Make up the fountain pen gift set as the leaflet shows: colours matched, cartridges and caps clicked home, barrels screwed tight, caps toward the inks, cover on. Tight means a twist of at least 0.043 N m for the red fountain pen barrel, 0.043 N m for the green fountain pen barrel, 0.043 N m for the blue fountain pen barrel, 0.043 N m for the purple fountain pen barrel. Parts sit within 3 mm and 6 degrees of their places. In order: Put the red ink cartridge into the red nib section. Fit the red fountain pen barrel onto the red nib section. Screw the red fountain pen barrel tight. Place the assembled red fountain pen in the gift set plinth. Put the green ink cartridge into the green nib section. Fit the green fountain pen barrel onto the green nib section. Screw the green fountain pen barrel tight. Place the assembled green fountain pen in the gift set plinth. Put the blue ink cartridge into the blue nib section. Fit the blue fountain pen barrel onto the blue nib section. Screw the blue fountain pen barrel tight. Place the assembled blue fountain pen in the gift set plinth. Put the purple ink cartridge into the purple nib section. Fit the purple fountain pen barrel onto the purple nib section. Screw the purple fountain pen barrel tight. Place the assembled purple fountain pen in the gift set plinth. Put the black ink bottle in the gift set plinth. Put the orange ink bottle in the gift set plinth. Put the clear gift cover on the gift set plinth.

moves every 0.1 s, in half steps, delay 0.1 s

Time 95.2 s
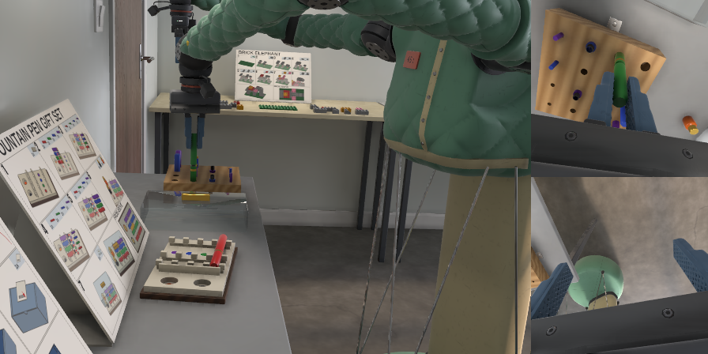C514 R433532705500600500492500600110e524504789 L457573592501600500402501479014e519479488

hold
L504500499500502500500
L504504499500508500500
L504506499500536502500
L501508498500570500500e493526504
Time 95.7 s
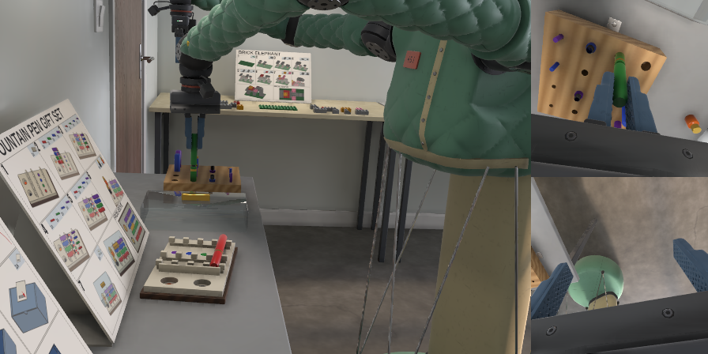C514 R433532705500600500492500600110e524504788 L457573592500600500400500491014e519479488

L501508498500594500500e492522508
L502508500500608500500e493528504
L504508499500614500500e493530504
L503508497500612500500e493524506
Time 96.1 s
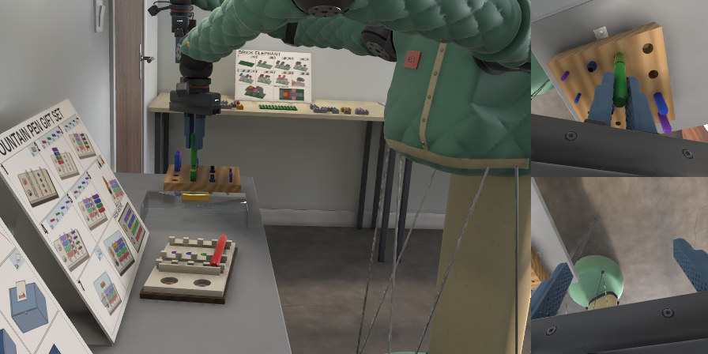C514 R433532705500600500492500600110e524504788 L457573592500600500421500562014e518482487

L503508497500612500500e493526506
L504508499500614500500e493526506
L502508500500614500500e493524506
L501508498500612500500e493524506
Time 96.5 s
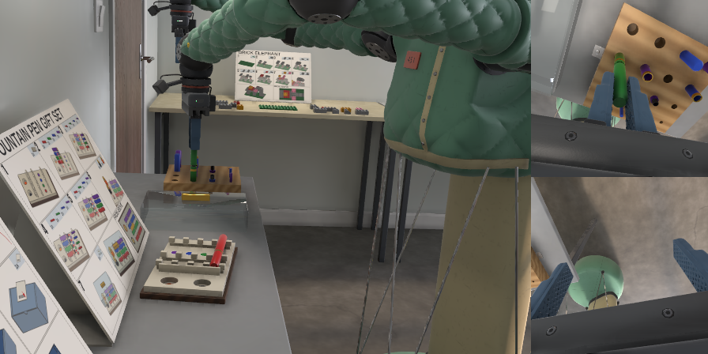C514 R433532705500600500492500600110e524504788 L457574592500600500494500600014e519485487

L503508497500612500500e493524506
L504508499500614500500e493524506
L504508499500612500500e493526506
L504508499500612500500e494520508
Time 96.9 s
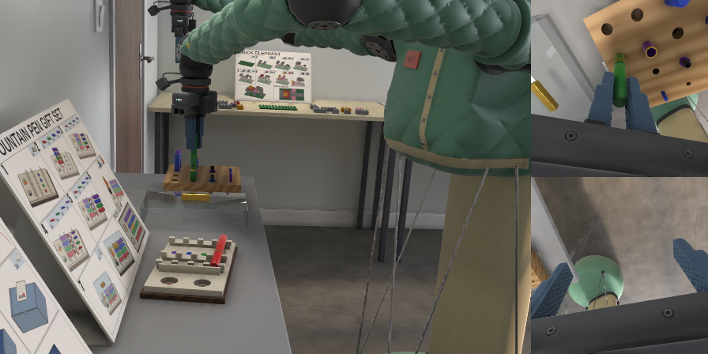C514 R433532705500600500492500600110e524504788 L457574592500600500570500571014e519487486

L504508499500612500500e494518508
L502508500500614500500e493524506
L502508500500612500500e493524506
L504508499500610500500e494520508
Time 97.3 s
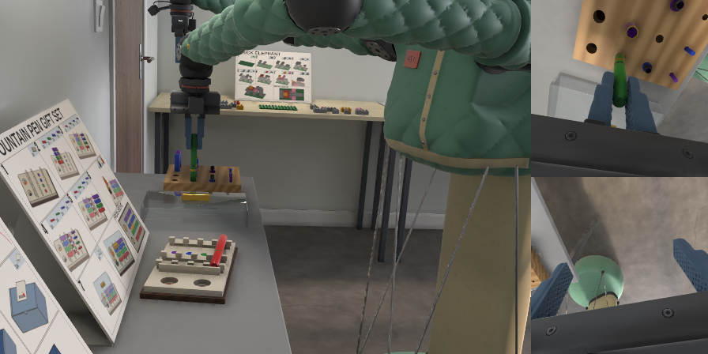C514 R433532705500600500492500600110e524504788 L457574592500600500600500507014e519488485

L504508499500608500500e495520505
L504508499500610500500e495518505
L504508499500610500500e494518508
L504508499500610500500e494520508
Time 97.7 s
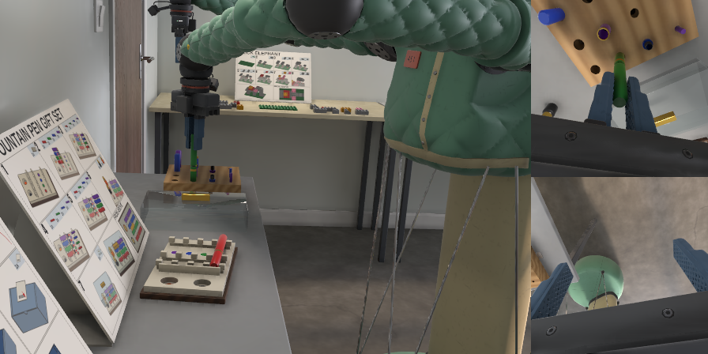C514 R433532705500600500492500600110e524504788 L457574592500600500566500425014e519490485

L504508499500608500500e494520508
L504508499500608500500e494518508
L504508499500606500500e494518508
L503508497500608500500e494518508
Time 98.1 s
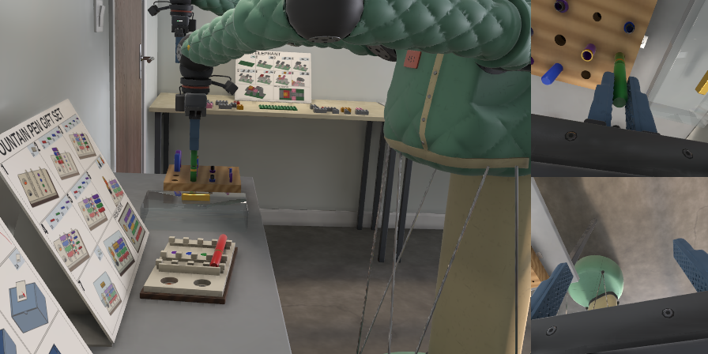C514 R433532705500600500492500600110e524504788 L457574592500600500502500400014e519491485

L503506497500606500500e494514510
L504506499500604500500
L502504500500586500500e494516508
L502498500500552500500
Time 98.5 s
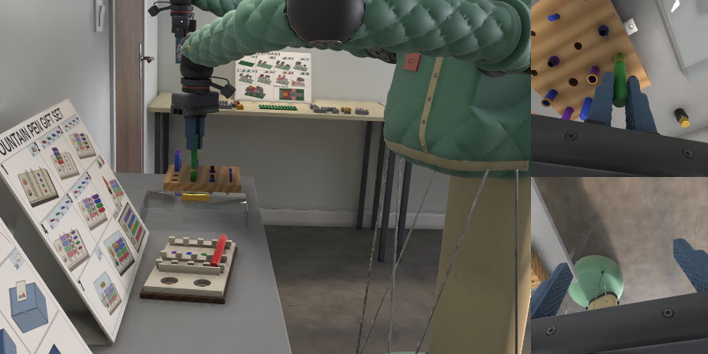C514 R433532705500600500492500600110e524504788 L457574592500600500428500431014e519493484

L504496499500520500500
L504496499500506500500
hold
hold
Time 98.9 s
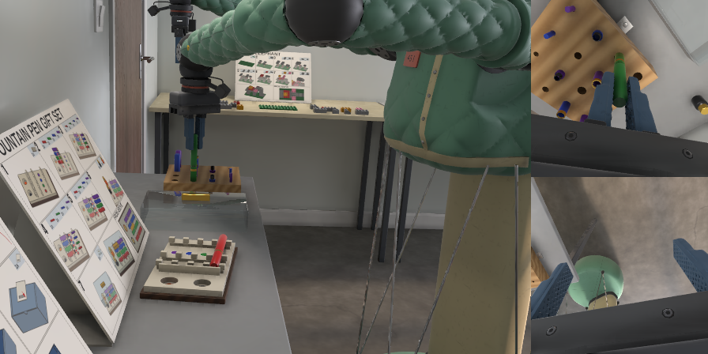C514 R433532705500600500492500600110e525504789 L457574592500600500422500438014e519493484

L504494499500498500510
L504494499500492500507
L502494500500466500500
L502496500500438500500e494502510
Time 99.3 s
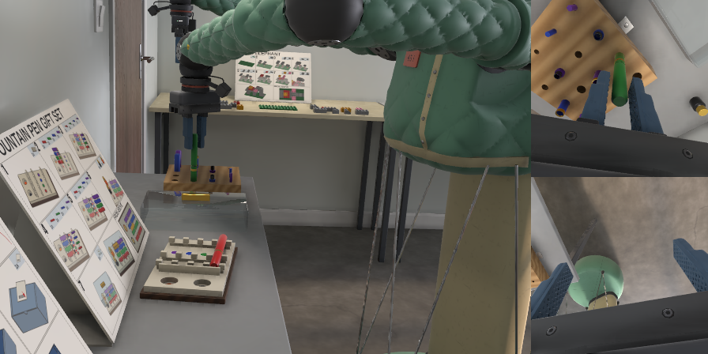C514 R433532705500600500492500600110e525504789 L457573592500600500429500429021e519493484

L502498500500414500500
L502498500500398500500e494500510
L502496500500392502500
L504496499499390502500e494500510
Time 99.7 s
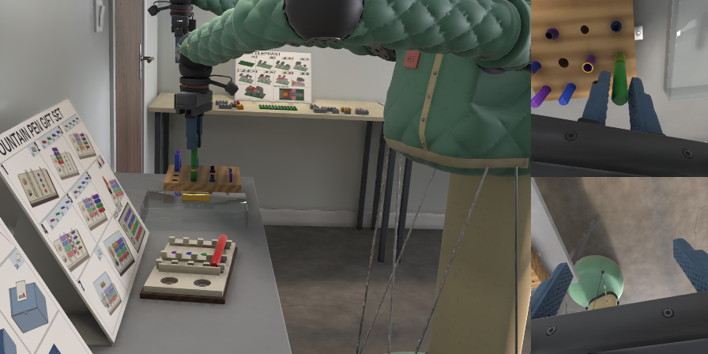C514 R433532705500600500492500600110e525504789 L457573592500600500495500400021e519491484

L503498497500390500500e493500512
L502498500500390500500
L502498500500388500500e493500512
L504498499500388500500
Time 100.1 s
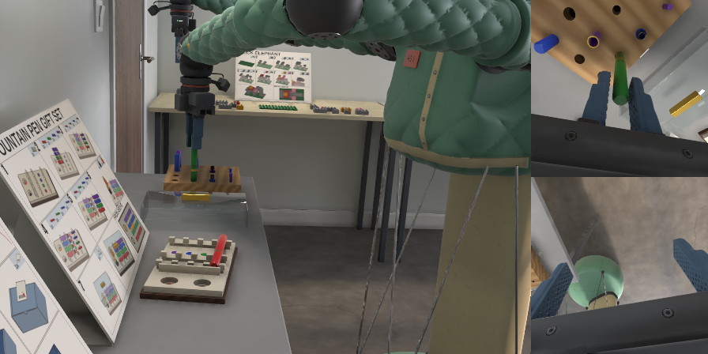C514 R433532705500600500492500600110e525504789 L457573592500600500570500429021e519490485

L503496497500390500500e493500512
L504498499500388500500e493498512
L502498500500390500500
L502498500500390500500e493500512
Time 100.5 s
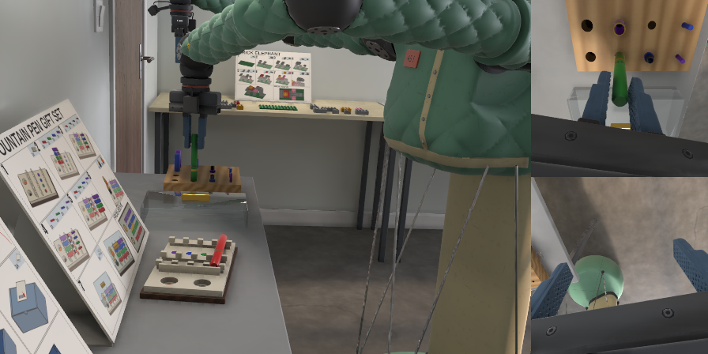C514 R433532705500600500492500600110e525504789 L457573592500600500600500504021e519488485

L502496500500390500500
L502496500500388500500e493492514
L504498499500388500500
L504498499500390500500e494500510
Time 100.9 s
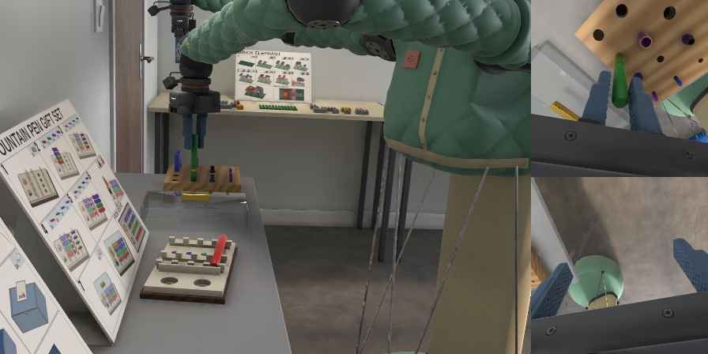C514 R433532705500600500492500600110e525504789 L457573592500600500572500570021e519486486

L504498499500388500500
L501498498500390500500e493494514
L501498498500390500500
L502496500500390500500
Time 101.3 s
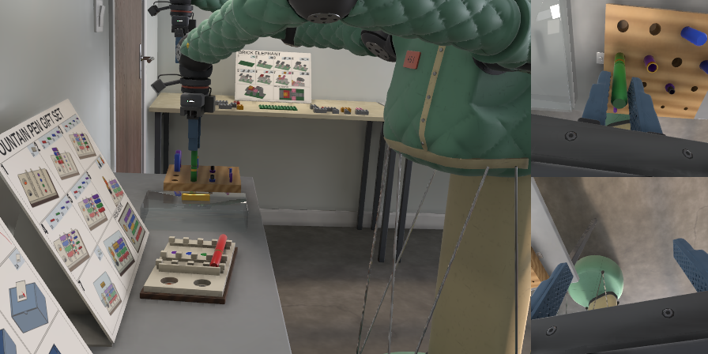C514 R433532705500600500492500600110e524505788 L457574592501600500485500599021e519483487

L504496499500392500500e493496512
L504498499500390502500
L502498500500390502500e493492514
L502498500500388500500
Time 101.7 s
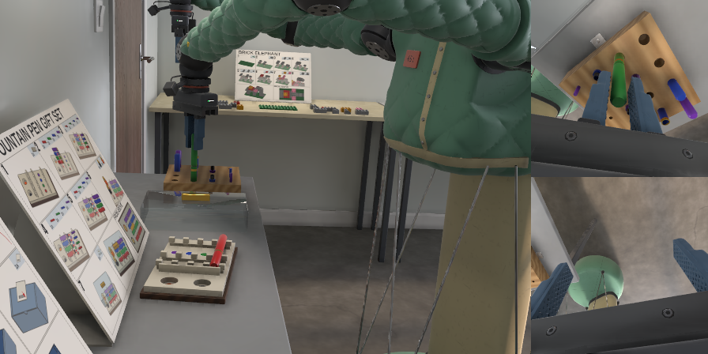C514 R433532705500600500492500600110e525504789 L457574592500600500417500556021e519480488

L502496500500392500500e494488516
L504498499500400500500
L504496499500418500500
L502496500500452500500
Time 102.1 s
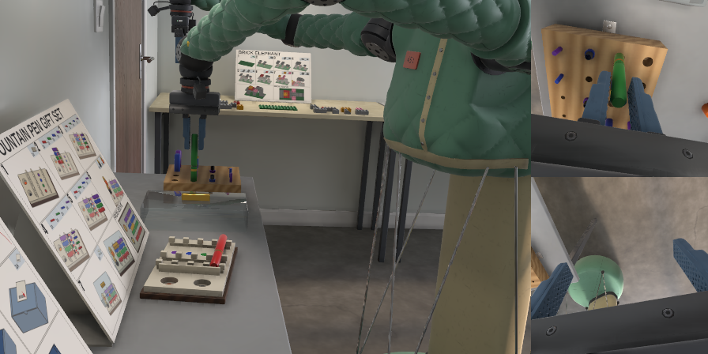C514 R433532705500600500492500600110e524504788 L457574592500600500401500487021e519477489

L502496500500482500500
hold
hold
L502498500500500502479
hold
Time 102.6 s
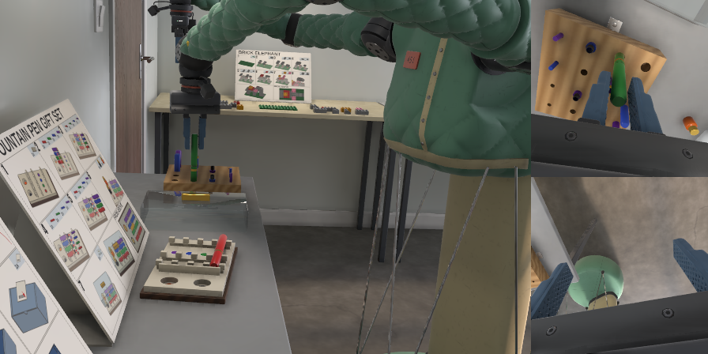C514 R433532705500600500492500600110e524504788 L457574592500600500402500479021e519477489

hold
hold
L503498497500502500500
L503502497500504500500
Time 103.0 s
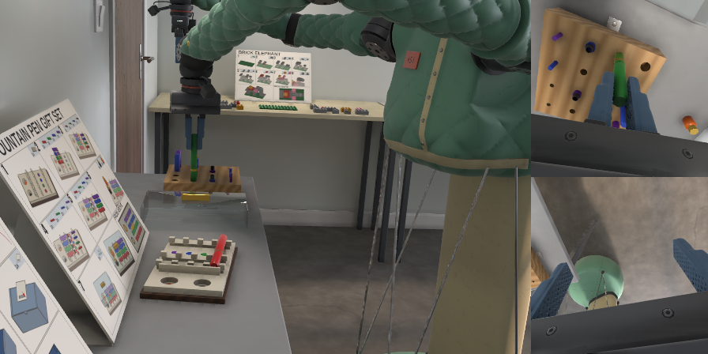C514 R433532705500600500492500600110e524504789 L457574592500600500402500479014e519477489

L504506499500518500500
L504508499500554500500e490518511
L502508500500586500500e490524509
L502508500500604500500e491528506
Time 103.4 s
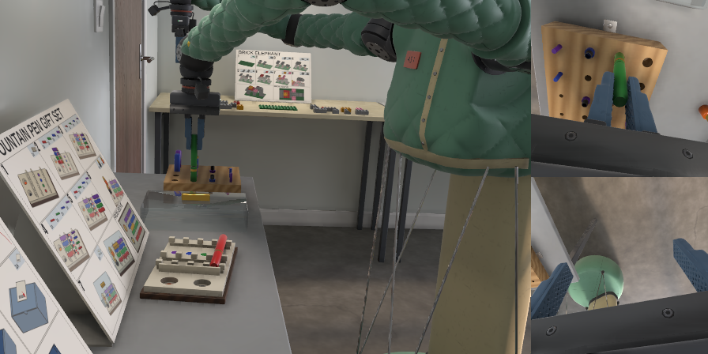C514 R433532705500600500492500600110e524504788 L457574592500600500401500516014e519478488

L503508497500608500500e493530504
L503508497500612500500e493530504
L503508497500614500500e493530504
L501508498500612500500e493530504
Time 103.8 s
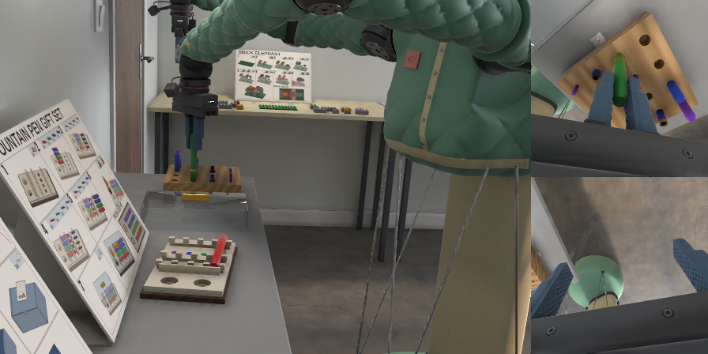C514 R433532705500600500492500600110e524504788 L457574592501600500445500583014e519482487

L502508500500612500500e493524506
L504508499500614502500e493524506
L504508499500614502500e495522503
L503508497500614502500e493522506
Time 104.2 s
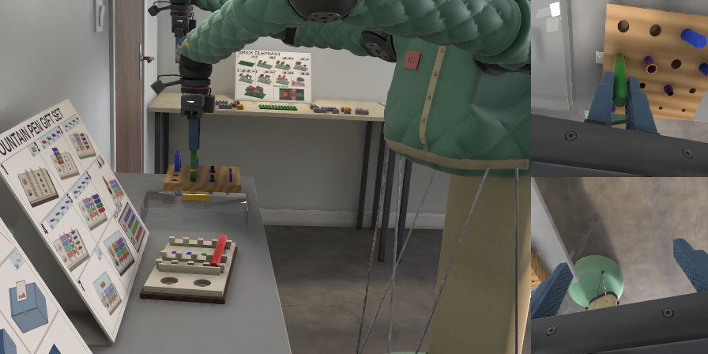C514 R433532705500600500492500600110e524504788 L457574592501600500524500597014e518484487

L501508498500614502500e493526506
L502508500500612502500e493526506
L502508500500614500500e493526506
L504508499500616500500e495526503
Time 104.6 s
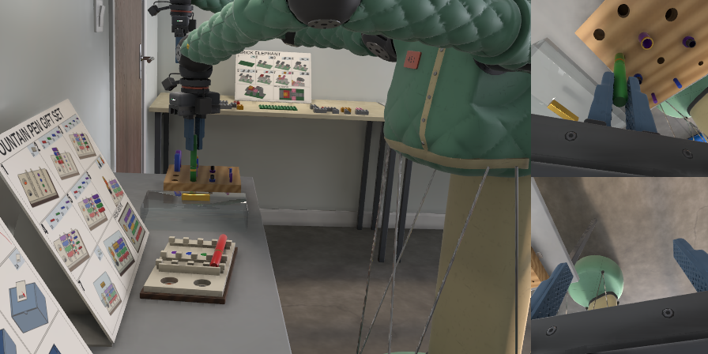C514 R433532705500600500492500600110e524504788 L457574592500600499583500556014e519486486

L504508499502612501500e495520505
L504508499502608501500e495518505
L504508499500610500500e493524506
L504508499500608500500e493524506
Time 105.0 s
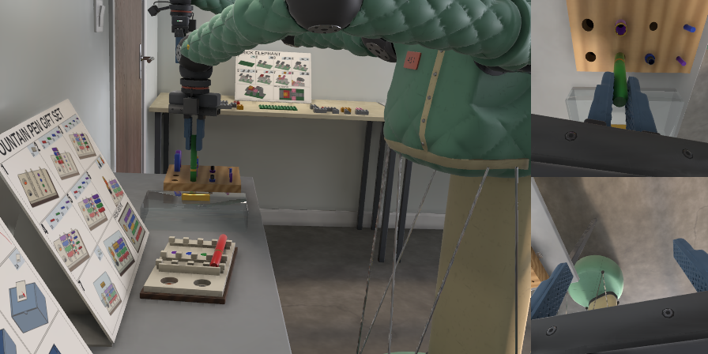C514 R433532705500600500492500600110e524504788 L457574592500600499594500466014e519488486

L504508499500606500500e495520505
L504508499500608500500e495522505
L504508499500610500500e494520508
L504508499502608500500e494518508
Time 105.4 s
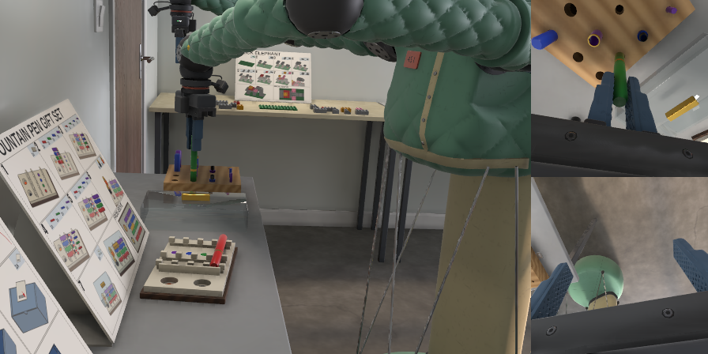C514 R433532705500600500492500600110e524504788 L457574592500600500542500409014e519490485

L504508499502610500500e494520508
L504508499500606500500e494520508
L504508499500606500500e494520508
L504506499500606500500e494520508
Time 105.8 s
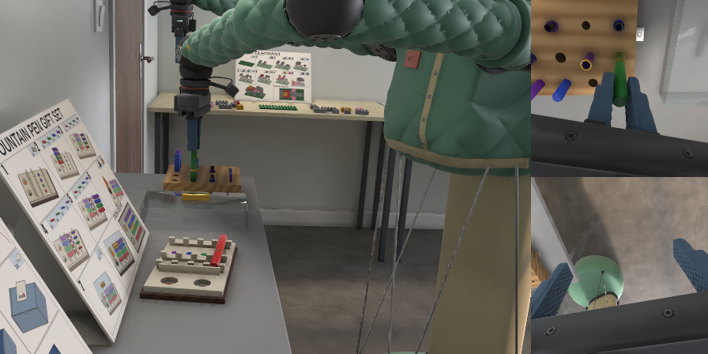C514 R433532705500600500492500600110e524504788 L457574592500600500465500406014e519491485

L504506499500602500500
L504502499500570500500e494508510
L504496499500534500500
L504496499500512500500
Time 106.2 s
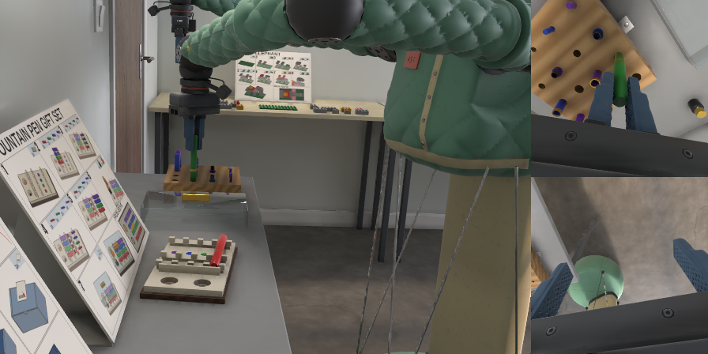C514 R433533705500600500492500600110e524504788 L457574592500600500423500436014e519492484

hold
hold
hold
hold
